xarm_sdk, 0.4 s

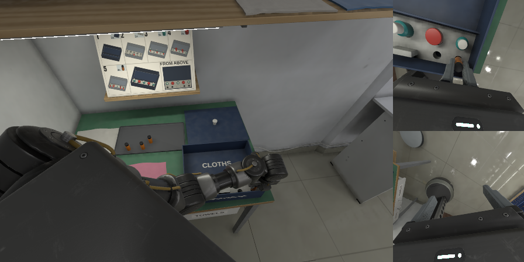R 437 -487 409, 0 0 -100, 0 -100 0, 110. L 525 50 75, 9 10 -99, 69 -72 -1, 19. Base. Head 38 50. Camera 111 47 830, 51 40 -77, 61 -79 0
right.set_servo_cartesian([437.2, -486.6, 408.6, -180.0, 0.0, 0.0])
right.set_gripper_position(850)
left.set_servo_cartesian([525.3, 50.2, 74.8, -179.5, -7.6, 43.5])
left.set_gripper_position(147)
base.move(0.0, 0.0, 0.0)
head.move(37.9, 50.0)

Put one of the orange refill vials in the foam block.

right.set_servo_cartesian([437.3, -486.5, 408.7, -180.0, 0.0, 0.0])
left.set_servo_cartesian([525.2, 48.8, 69.1, -179.5, -7.6, 43.5])
left.set_gripper_position(101)
base.move(0.1, 0.0, 0.0)
